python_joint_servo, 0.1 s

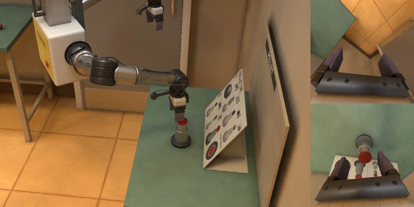R joints 20 117 -38 106 111 -69 13, 320 -612 1031, 0 -1 -100, 24 97 -1, 74. L joints 112 5 -87 81 111 -98 78, 486 -72 1184, 0 0 -100, 0 100 0, 94. Torso joints 302. Camera -431 -1849 2168, 37 71 -60, 89 -46 1
right.servo_j([0.344, 2.038, -0.662, 1.858, 1.931, -1.198, 0.235])
right.gripper.move(0.074)
left.servo_j([1.949, 0.087, -1.517, 1.406, 1.931, -1.712, 1.357])
left.gripper.move(0.094)
torso.move(0.302)

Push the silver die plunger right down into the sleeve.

right.servo_j([0.464, 2.154, -0.806, 1.959, 1.982, -1.161, 0.191])
right.gripper.move(0.094)
left.servo_j([1.949, 0.086, -1.517, 1.404, 1.931, -1.712, 1.356])
